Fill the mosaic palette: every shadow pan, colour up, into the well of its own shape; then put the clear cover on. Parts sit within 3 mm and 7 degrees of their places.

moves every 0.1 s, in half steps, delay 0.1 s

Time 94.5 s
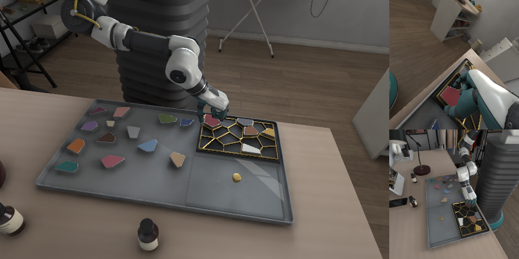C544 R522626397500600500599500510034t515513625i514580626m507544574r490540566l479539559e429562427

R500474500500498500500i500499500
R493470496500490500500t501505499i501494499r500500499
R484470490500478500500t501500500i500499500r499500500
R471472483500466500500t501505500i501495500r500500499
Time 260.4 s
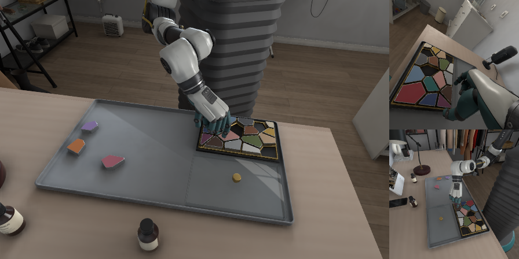C544 R519616374500600500588500452044t515506625i515588625m506543574r490541566l479539560e476573459

hold
Rt500497500i500503500
Rt500491500i500510500
Rt500485499i500515499
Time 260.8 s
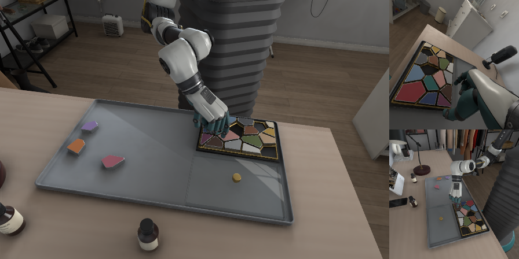C544 R518617374500600500588500452045t515506625i515589625m506543574r490541566l479539560e475573459

Rt500485498i500514498
hold
hold
hold
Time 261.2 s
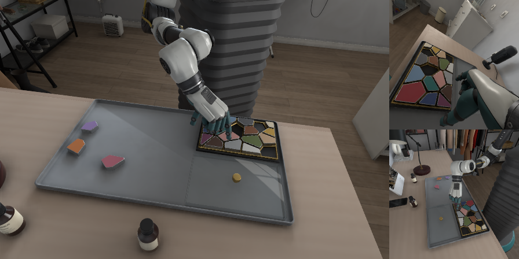C544 R518616374500600500588500452070t515489623i515605624m506543574r490541566l479539560e475573459

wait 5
R486500499500508500500t500516501i500483500
R464502498500516500500t500518499i500482498
R438502498500528500500t500516495i500484493
R418502496500534500500t500512488i501488484
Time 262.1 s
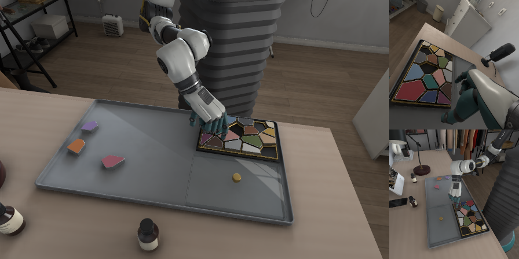C544 R515617373500600500585500448051t515501624i515591624m506543574r490541566l479539560e472572460

R401500495500542500500t501510486i500496493
R391498494500548500500t500505491i500496493
R389496495498550501500t500501498i500498498
R389498495498550501500t499502501i500495497m500500499r500500499l500500498
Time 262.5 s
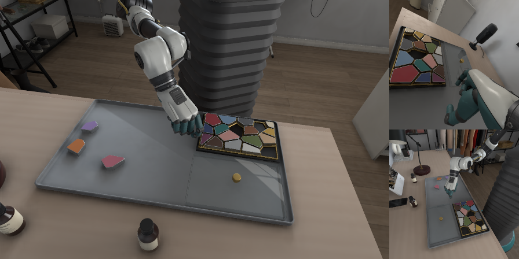C544 R496617372500600501568500427033t516514610i515581612m506543574r490541566l479539560e454564464

R388498493498550501500t500500499i500500501m500500501r500499500l500500499
R387498491500550500500t500503498i500499500m500500499r500500499
R387498491500550500500t500505499i500496500m500500497r500500497l500501498
R388498493500550500500t500506499i501494498l501500497
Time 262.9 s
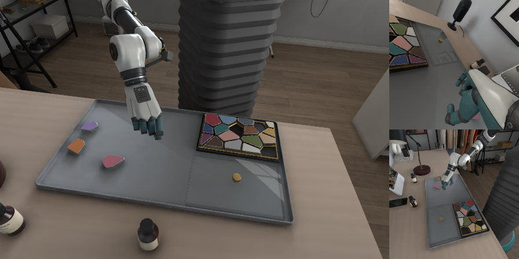C544 R474617371500600500540500408030t515515609i515578610m506543574r490540565l479539559e437550466

R386498494500550500500t500499500i500502500m500500501r500500501l500500501
R388498493500550500500t500500498i500500498m500500501r500500501l500500501
R387498491498550501500t500495499i499505499m500500503r500500502l500500502
R387500491498550501500i500503499r500500502l500500501
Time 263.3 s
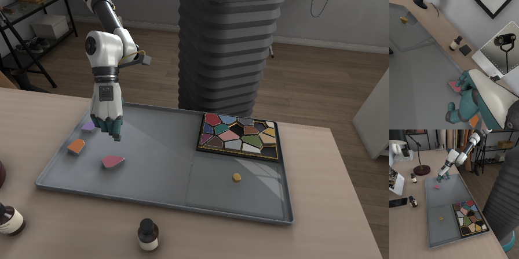C544 R452618370501600500508500400026t515518608i516576609m506543573r490540564l479539558e427536464

R398506494501546502500
R411516496501542502500t500499500l500500501
R430532496500534500500
R447544497498526501500
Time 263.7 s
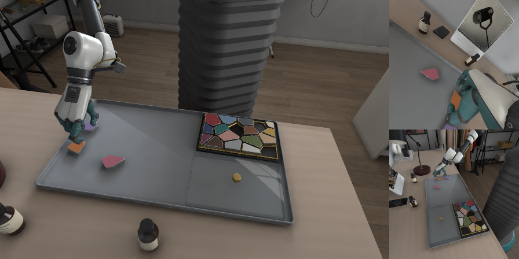C544 R431619368500600500477500403031t516515608i516579608m506543574r490540566l479539559e425532462

R466544497500516500500
R480536498501510502500
R493520500
hold
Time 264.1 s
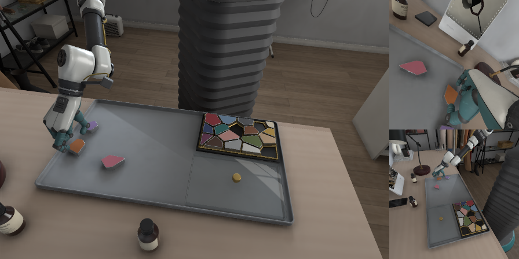C544 R422628368501600500465500406031t516515608i516579608m506543574r490540566l479539560e431542463

hold
hold
hold
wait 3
R504502500
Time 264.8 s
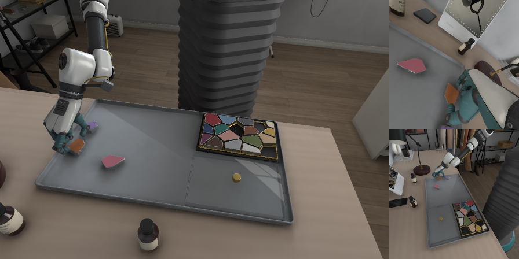C544 R422629368500600500464500407031t516515608i516579608m506543574r490540566l479539560e433544463

R505506501
R505508501
R503506501
R502504499
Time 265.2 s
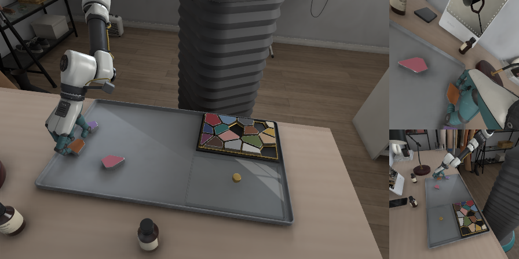C544 R422631368500600500464500407031t516515608i516579608m506543574r490540566l479539560e434546463

hold
R503498501
hold
Rt501505499i501495500
hold
